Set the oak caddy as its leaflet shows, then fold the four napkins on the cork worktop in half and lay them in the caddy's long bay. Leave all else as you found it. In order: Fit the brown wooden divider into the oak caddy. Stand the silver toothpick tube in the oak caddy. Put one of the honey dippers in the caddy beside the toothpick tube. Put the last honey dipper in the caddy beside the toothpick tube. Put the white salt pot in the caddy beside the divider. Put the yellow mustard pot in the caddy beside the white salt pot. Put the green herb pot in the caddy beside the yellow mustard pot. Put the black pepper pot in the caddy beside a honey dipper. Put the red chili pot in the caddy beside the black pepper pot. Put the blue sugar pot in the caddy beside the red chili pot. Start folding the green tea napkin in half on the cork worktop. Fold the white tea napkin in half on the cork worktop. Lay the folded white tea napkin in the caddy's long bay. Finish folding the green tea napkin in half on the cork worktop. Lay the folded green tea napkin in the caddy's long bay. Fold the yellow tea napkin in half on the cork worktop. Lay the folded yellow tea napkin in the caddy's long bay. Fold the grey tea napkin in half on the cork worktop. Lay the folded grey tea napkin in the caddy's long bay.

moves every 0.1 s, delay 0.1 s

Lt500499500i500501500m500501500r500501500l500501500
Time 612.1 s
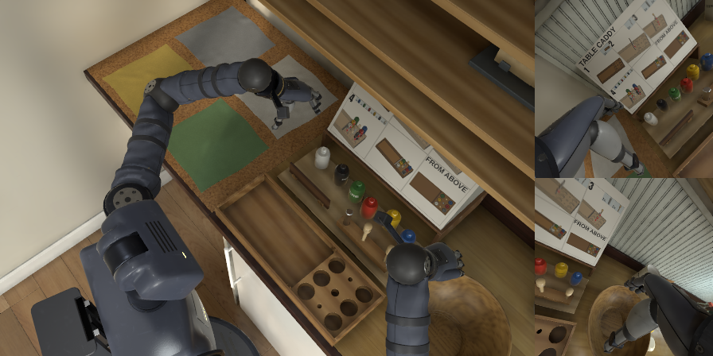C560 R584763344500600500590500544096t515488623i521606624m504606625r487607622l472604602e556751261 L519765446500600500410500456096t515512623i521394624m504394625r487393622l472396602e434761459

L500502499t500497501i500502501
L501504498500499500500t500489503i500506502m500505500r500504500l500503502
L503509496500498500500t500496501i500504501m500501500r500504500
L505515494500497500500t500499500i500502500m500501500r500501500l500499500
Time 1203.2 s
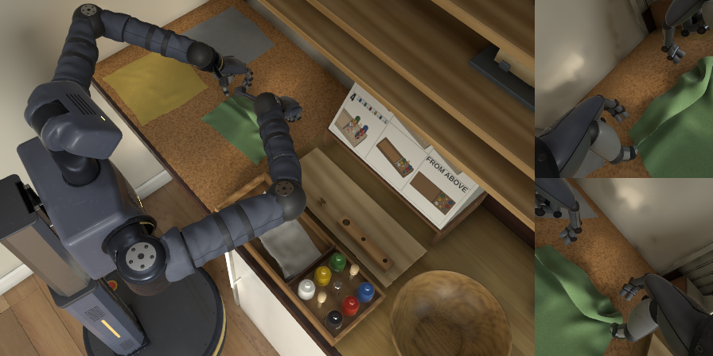C560 R511821482499600498556502583048t515514625i524578626m506576626r490540566l479539560e511759383 L477822516499600500416499446049t515487625i524422626m506423625r490460566l479461559e379758522

R496500497t500508500i500495500m500495500 L496501496t500492500i500505500m500505500
R496500497501499500500t500504500i500495500m500496500 L496501495t500496500i500505500m500504500
R496501497501498500500t500505500i500495500m500495500 L497500495t500496500i500506500m500505500
R496501497t500505500i500495500m500496500 L497500495501501499500t500496500i500505500
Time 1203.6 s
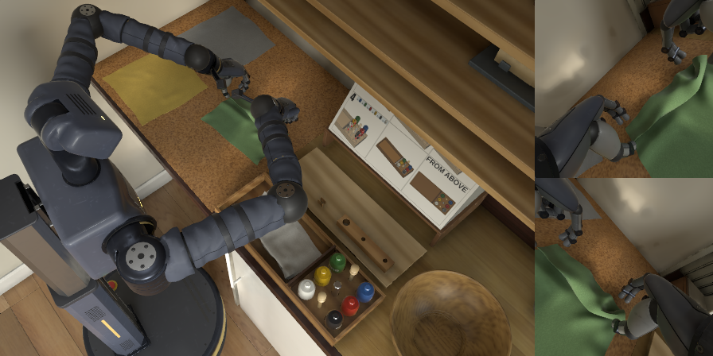C560 R509821481499600499554501584038t515519625i524572626m506571626r490540566l479539560e512759382 L475822514499600500416499446038t515481625i524428626m506428625r490460566l479461559e378758522

R495501497500498500500t500505500i500495500m500495500 L497501495t500495500i500505500m501505500
R495500498t500505500 L497501496t500495500
R497500498t500503499m500498499 L497501497t500495500i500503500m500503500
R498500498500499500500t501511497i499495498m500495498r500500498l500500498 L498501497t500498500m500501500
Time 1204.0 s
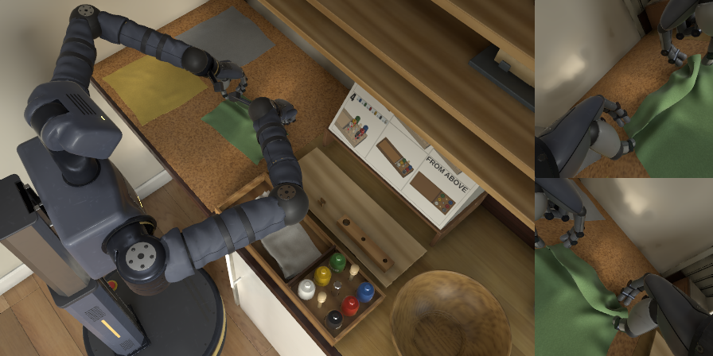C560 R508821480499600499552501585026t515525625i524567626m506566625r490540566l479539560e512759381 L474822512500600501415501447026t515475625i524434626m507434625r490460566l479461559e376758522

Rt500503499i500498499m500498499r500500499l501500500 Lt500492498i499505499m500504499r500500499l500500499
R499500499t500508498i500496499m500496499r500500498l500500499 L500500499t500498500i500500499m500501500r500500501l500500501
Rt501511497i500495499m500495498r500500497l501500497 Lt500499500i500499500m500499500
Rt501513496i499494498m500494498l501500497 Lm500498501r500500501
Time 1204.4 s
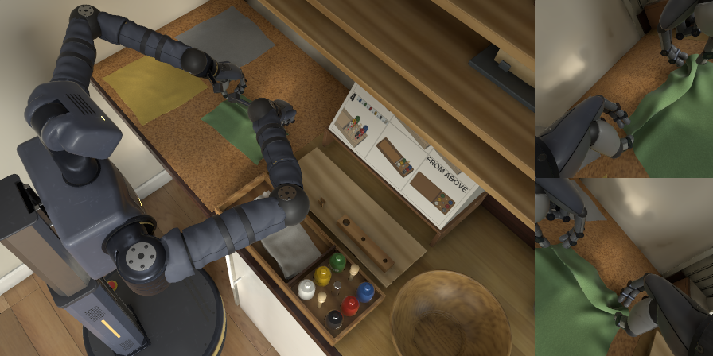C560 R507821480499600499551501586011t516535622i523562624m506561623r490540564l479539558e513759381 L474823512500600501415501447021t515471624i523436625m506436625r490460566l478461560e376758522

R500500500t499493503i500504502m500504502r500500502l500500502
Ri501506502r500500502l500500502
R500501500r500500502
R500502500r500500501l500500501 L500502500
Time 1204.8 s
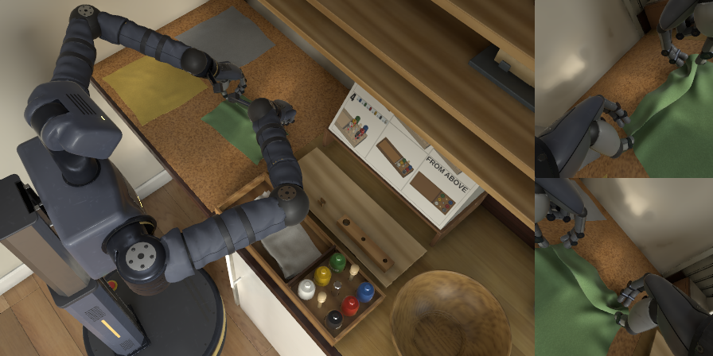C560 R507821480499600499551501586020t515530625i524565625m506565625r490540565l479539559e512759381 L474823512500600500415501447022t515472624i524435625m507434626r490460566l478461560e376758522

R500504500t500499500 L500504500
R500506500 L499505500
R500508500 L500506500
R500508500e500504500 L500507499e502499500
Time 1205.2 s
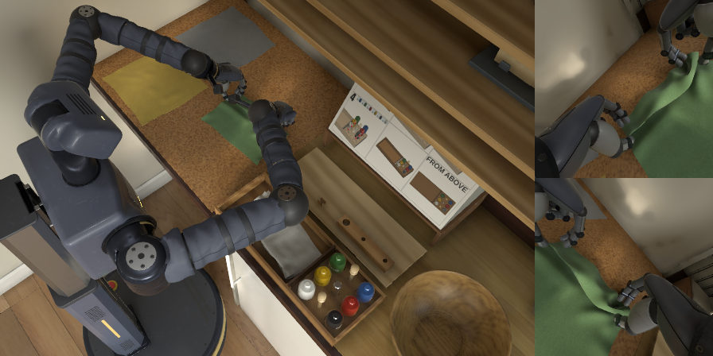C560 R507824480499600499551501586021t515529625i524565625m506565625r490540566l479539559e512760381 L474825512500600500415500447022t515472624i524435625m507434626r490460566l478461560e377759522

R500507500e500504500 L500506499
R500506500 L500504500
R499505500 L500504500
R499504500 L500503500
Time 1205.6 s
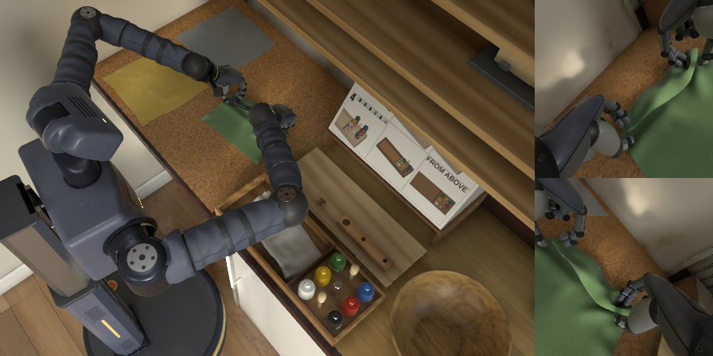C560 R507827480499600499551501586021t515529625i524565625m506565625r490540566l479539559e512762381 L474827512500600500415501447022t515472624i524435625m507434626r490460566l478461560e377760522

R500504499 L500504500
R500503499 L500503500
R500502500 L500502499
R500502500 L499502499
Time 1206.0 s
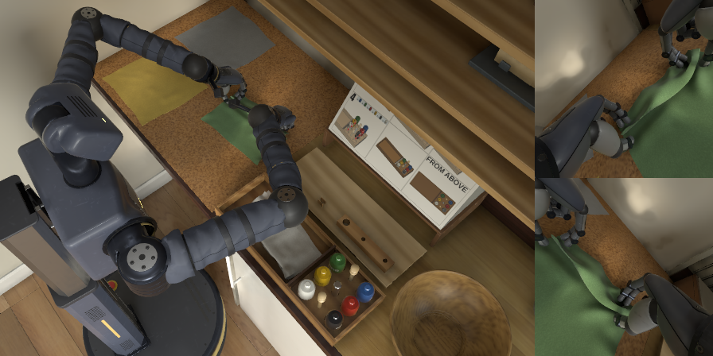C560 R507828479499600499551501586021t515529625i524565625m506565625r490540566l479539559e512762381 L474828512500600501415501447022t515472624i524435625m507435625r490460566l478461560e377760522

R500501500
hold
Rt500502500
Rt501506498i499498499m500498499 Lt500494499i500503499m500503499r500500499l501500499
Rt501510497i499496499m500496498r500500497l501500498 Lt501488497i499506499m500506498r500500497l501500497
Lt501484495i499508498m499508497
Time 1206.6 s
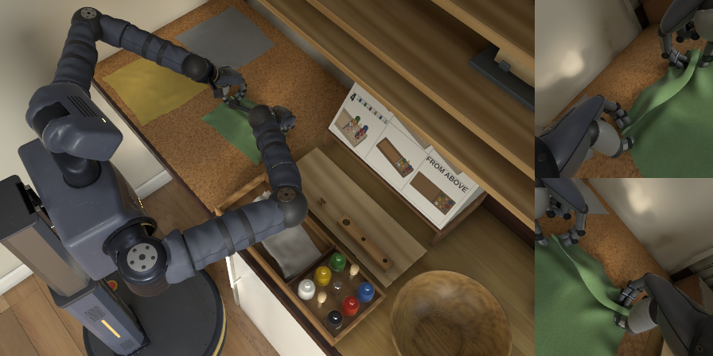C560 R507828480499600499551501586017t515532624i523564625m506564625r490540566l479539559e512763381 L474828512501600501415501447018t515469624i524436625m506436625r490460566l479461560e377761522

Rt500509498i500496499m500496499r500500497l501500497 L500501500t501485495i499508498m499507497r500500497l501500497
R500500501t501512496i499494498m500494498r500500497l501500497 Lt501488496i499507498m500506498r500500497l501500497
R501500501t501514495i499493498m500493498r500500497 L502500501m500504499r500500497
R501500502i499494499m500494498r500500497l500500498 Lt501491497i499506498m500505499r500500497l500500498
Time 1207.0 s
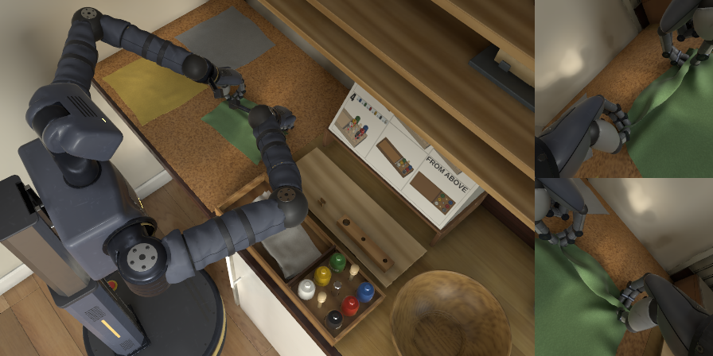C560 R507828480500600499551501586001t516543621i523559623m506559623r490540562l479539556e512763381 L474828512500600500415501447000t516456620i523442624m506443622r490460562l480461555e378761522

Rt501511496m500494498r500500497l500500498 L502500501t501490497i499507498r500500497l500500498
R501500502i499493498m500494498l500500498 L502500501t501490496i499508498m500505498l500499498
R501500502t501513495i499492498m500493498r500501498l500501498 L502500501t501489496m500506498r500499497l500499498
R501500502 L502500502i499509497
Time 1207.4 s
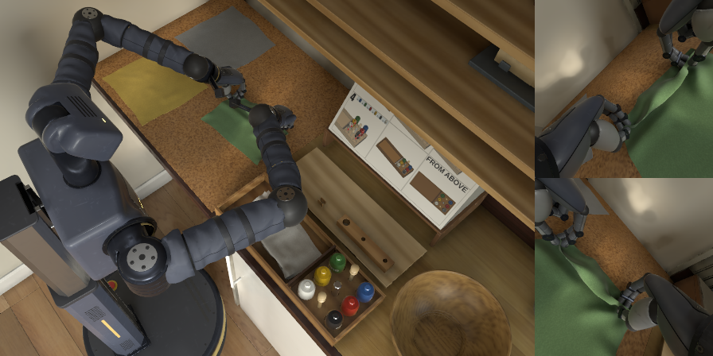C560 R508828480499600499551501586000t516543621i523558624m506558623r491540559l479539553e512763382 L475828512500600501415501447000t516455621i523442624m506444623r491460559l479461553e378761522

R501500502m499492497r499501499l500501499 Lt501488495i499510497m499506498l500499499
R502500502t501515494i499491497r499501499l500501499 L502501501m499507498r499499499
Rm499492497 L502501501l500499499
R502500501501500499500r500501499l500501499 L502501501t501487494m500506497r499499499l500499499
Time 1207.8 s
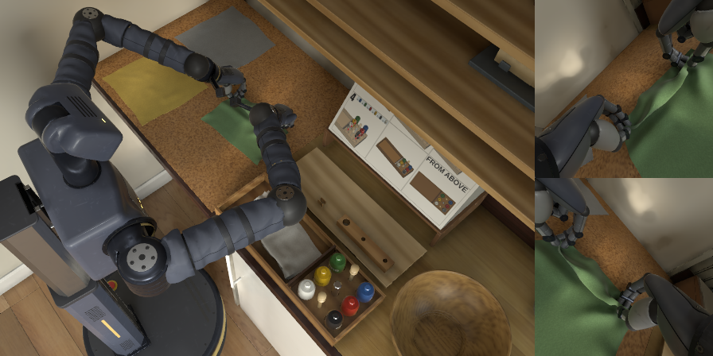C560 R508828481499600499551501586000t516543622i523558625m506557624r490541557l479540552e511763383 L475828513500600501415501447000t516456621i523443625m506446623r490459557l479459552e379761522

R502500502r500501499l500501499 L502501501t501486494i499510496m500506497r500498499
R501501501500500500500m500491496r500502499 L502501501
hold
R500500500
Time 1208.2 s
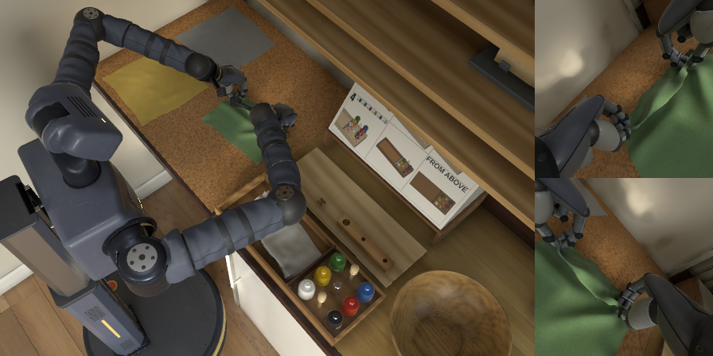C560 R508828482500600500551500586000t516542622i523558625m506557624r490543556l478542551e511763383 L476828513500600500415501447000t517456621i524444625m506447623r490457556l478459551e379761522

hold
Rt501516493
hold
Ri499490497
R501499500 L500500500
R501498501 L500498500
R500496501501500499500t501517493 L500496500
R500493500m499491496 L501493500500500499500
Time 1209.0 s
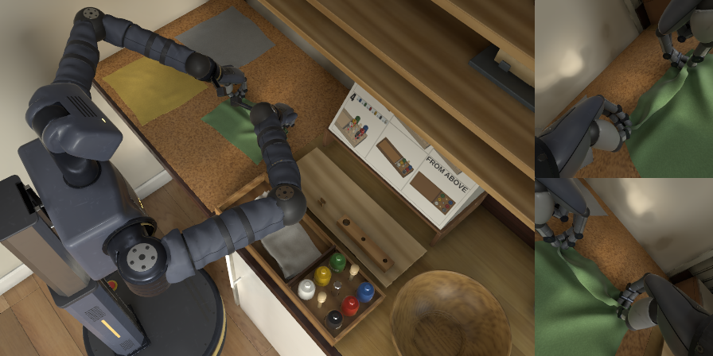C560 R509827482500600500551500586000t516542622i523557625m507556624r490543556l478542551e511763383 L476828513500600500415500447000t517456621i524444625m506447623r490457556l478459551e379760522

R500491500502500499500i498490496 L500491500501500498500
R500491500 L500490500
R500491501502500499500 L501489501501500499500
R501491502502500499500 L502490502501500498500
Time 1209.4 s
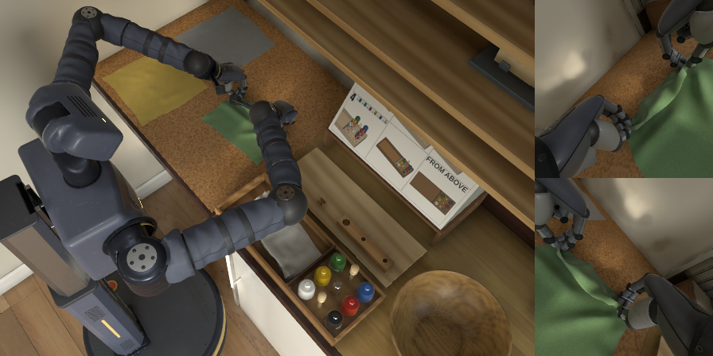C560 R509824482501600502551497586000t516542622i523557625m507557625r490543556l478542551e512761382 L476825513502600501415502447000t517456621i524444625m506447623r490457556l478459551e378760522

R503491502502499499500 L502490502502500497500
R504490503503499498500 L502491502502500497500
R504491503503499498500 L503491503502500497500
R504492503503500498500 L503492503502500497500
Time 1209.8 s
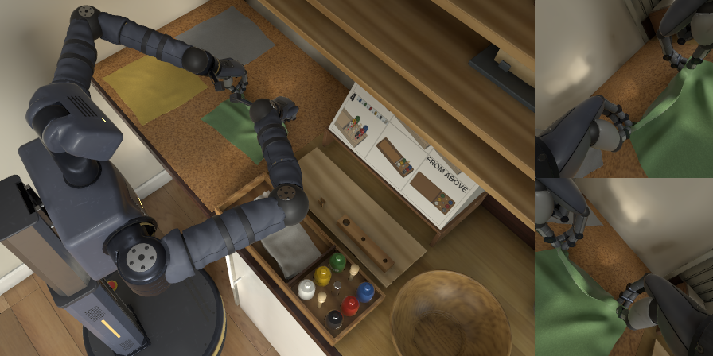C560 R510820483503600506550493586000t516542622i523557625m507557625r490543556l478542551e512760381 L477820514506600504416507447000t517456621i524444625m506447623r490457556l478459551e377759522

R504494504503500498500 L504494504502500497500
R504496505503499498500 L504496504501500497500
R505499505503499499500 L504499505501500497500
R505501504503500499500 L505501505502500497500
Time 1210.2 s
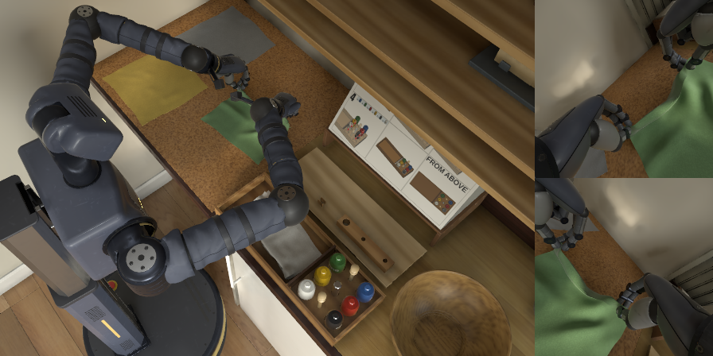C560 R512817486506599511549488586000t516542622i523557625m507557625r490543556l478542551e512759381 L479818516511599506416512447000t517456621i524444625m506447623r490457556l478459551e376759522

R505501504503500498500 L505501504502500498500
R504501504503500498500 L504501504502500498500
R502501503 L502501503
R501501502 L501500502501500499500
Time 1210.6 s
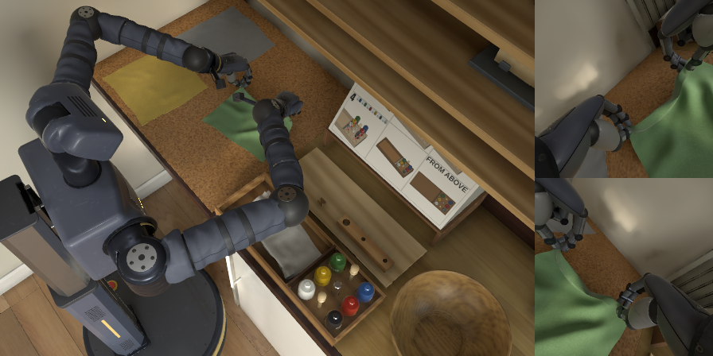C560 R514818488509599515549483586000t516542622i523557625m507557625r490543556l478542551e512761381 L481818518514599509416516448000t517456621i524444625m506447623r490457556l478459551e376760522

hold
hold
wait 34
L501501500
R501501500501501500500 L501502501
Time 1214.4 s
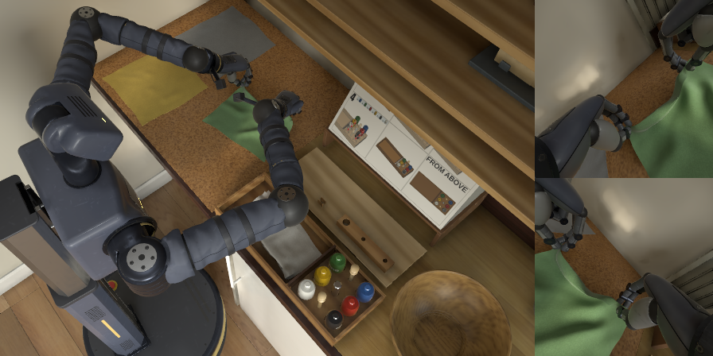C560 R514818488509599515549483586000t516542622i523557625m507557625r490543556l478542551e512761381 L481818519514599510417517448000t517456621i524444625m506447623r490457556l478459551e376760522

R502503501 L502503502
R502505502500501500500 L503504504
R502506503m499490495 L504506505
R502506504500502500500 L504507506
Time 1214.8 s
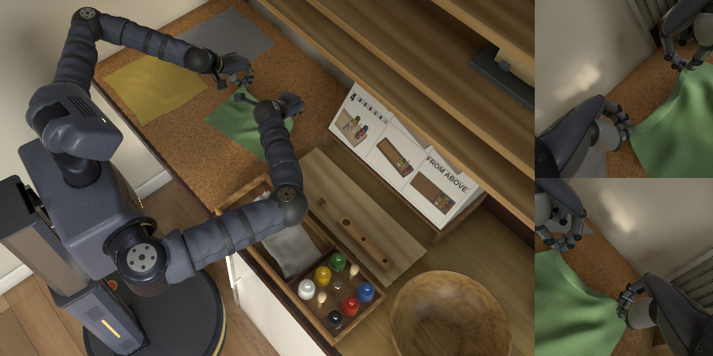C560 R515819488509598515550482585000t516542622i523557625m507557625r490543556l478542551e512762381 L482819520514599509417517448000t517456621i524444625m506447623r490457556l478459551e377761522

R502506504500502500500 L505506505
R503506503499502500500 L505506505499500500500
R503506502499502500500 L505506505e506498500
R502506502 L505506505500501501500
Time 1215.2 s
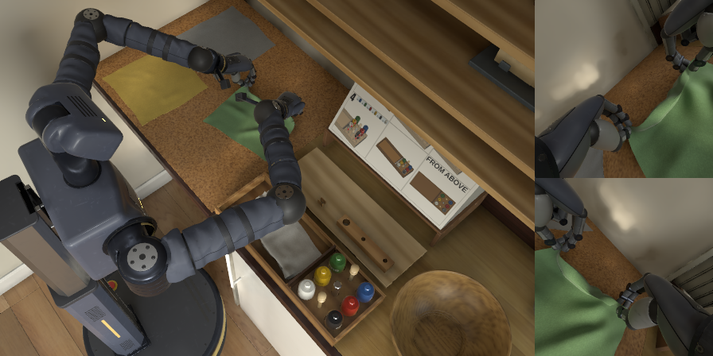C560 R516822490509599514552483584000t516542622i523557625m506557625r490543556l478542551e511763384 L484822522514599509417517448000t517456621i524444625m506447623r490457556l478459551e379762522

R503506503499501501500 L505505504500501501500
R503506503499502501500 L505506504499501501500
R503505503499502501500 L504505504499500501500
R502504502 L503504504499500501500
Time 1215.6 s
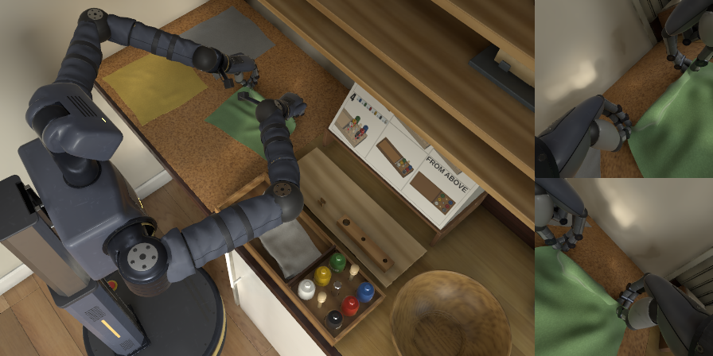C560 R517825491508599512555485582000t516542622i523557625m506557625r490543556l478542551e509765386 L487825524513599508416515448000t517456621i524444625m506447623r490457556l478459551e382761522

R502503502499500500500 L503503502499500501500
R502502501498500501500t501515494i499491496m499491496 L503502502500500501500t500488495i498509497
R502501501t500511496i499493497m499493497 L503501501500500501500t500491497i498507498m500503499
R502501502t500510497i499494498m500494498 L502501501t500493498i498506498
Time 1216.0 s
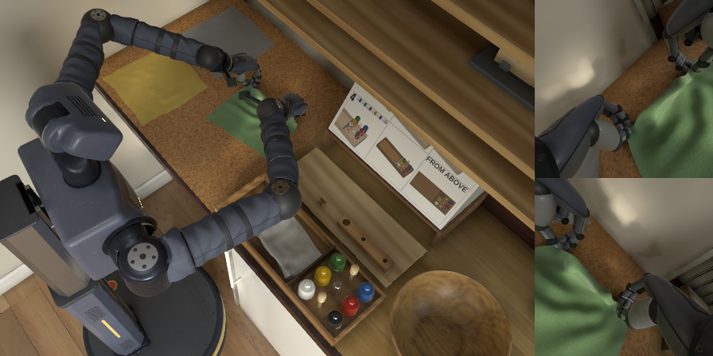C560 R518826492507599511555487583000t516542623i523557625m506557625r490543556l478542551e509765387 L488826525511599507415513448000t517456621i524444625m506447623r490457556l478459551e384762522

R501501502t500506498i499496499m500496498r500499502l500499501 L502501501t499497499i499504499m500501500r500501502l500501501
R502500502t499497500i500501499m500501499r500499504l501498506 L502501502t499505501i500499500m500495501r500501504l501502505
R502499502t499490501i500504500m500505500r500497507l501498505 L503500502t498511502i500495500m500491502r500503507l501503506
R502499502r500498507l501499507 L503499501t498511502i500495500r500502507l500501507
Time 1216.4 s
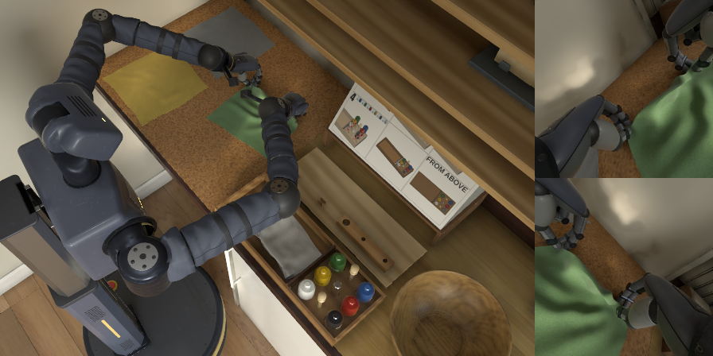C560 R519827493507599510555488583001t516542623i523558625m506557625r490542558l478540553e508765388 L488827526511599507415513448000t517457622i524443625m506446624r490458558l478460552e385762522

R502499502t499489502i500506501m500507501r500499505 L503499501t499511502i500493501m500493501r500501505l500500504
R502499502r500500502l500500502 L503498502t500506500i500496500l500500503
R503498503t500495500i500504500m500504500r500500502l500500501 L503498502t500505500i500496500m500496500r500500502
R504497504i500503500 L504497503
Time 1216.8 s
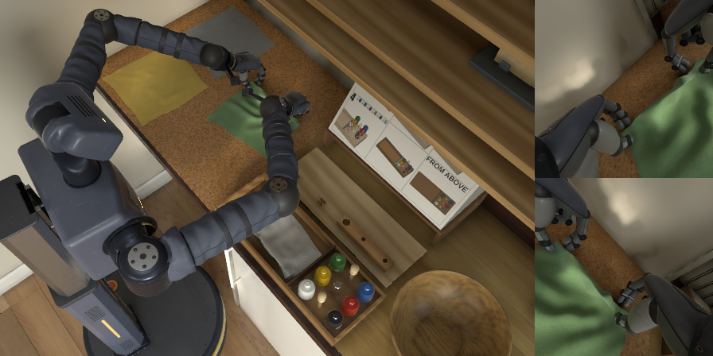C560 R520826494507599510555488583020t515529625i523564625m506565626r490540565l479539559e507765389 L490826527511599507415513448019t515470624i524436625m506436625r490460565l479461559e386762521

R505496505t500497500i500503500m500503500 L505496503t500504500i500496500m500496500
R505496505t500497500i500503500m500503500 L506495503t500504500i500496500m500496500
R503494503500501500500t500497500i500503500m500503500 L505494503499501501500
R502492501499501501500t500497500i500503500m500503500 L503492502t500504500i500497500m500497500
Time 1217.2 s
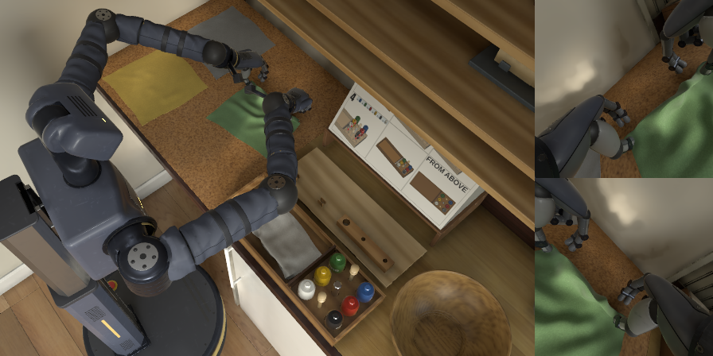C560 R522825496507599510555488582027t515526624i523568625m506568625r490540566l479539560e506765391 L492825528511599506415512448028t515475624i524432625m506431625r490460566l479461560e388761521

R501489499498501501500t500497500i500503500m500503500 L500490500499500502500
R500488497498502501500t500496500i500503500m500503500 L498488498499500503500t500503500i500497500m500497500
R499487495498503502500 L497487497499501503500
R498488493497503502500t500497500i500503500m500502500 L495487496499501502500t500502500i500497500m500497500
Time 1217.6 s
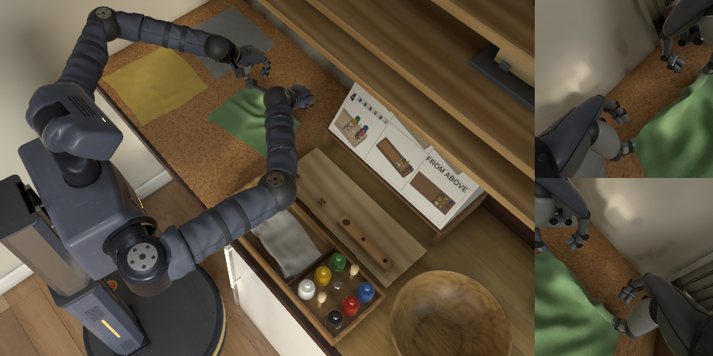C560 R522820495505600508557491581035t515522624i523572625m506572625r490540566l479539560e506762391 L492820528507600505414508449035t515478624i524428625m506428625r490460566l479461560e388758521

R496490491497502502500i500502500 L493490494498501502500
R494494489498502501500t500498500i500502500m500502500 L491494493498500503500t500502500i500498500m500498500
R493498488499502501500 L490497491499500502500
R492501487499502501500t500498500i500502500m500502500 L488500490t500502500i500498500m500499500e490497501
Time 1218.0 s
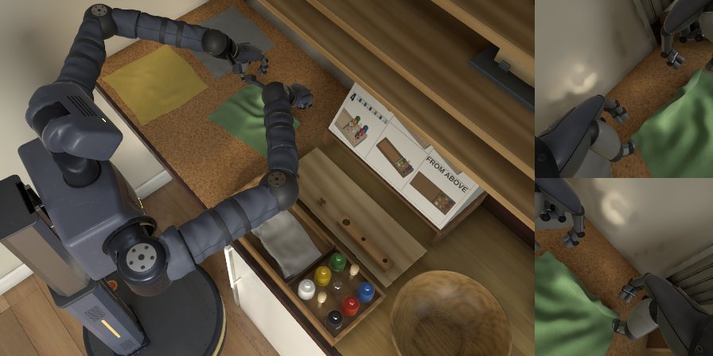C560 R520817492503600504560495580039t515520624i524574625m506574625r490540566l479539560e508759390 L489817526504600502414505450039t515480624i524426625m506426626r490460566l479461560e386757521

R492503486498502501500i500501500 L486503489499500501500i500499500m500499500e489497501
R491503486498502501500i500501500m500502500 L486503489499500502500t501502500i500499500m500499500
R492503487499502501500 L488503491m500499500
R493502490 L490502492t500501500
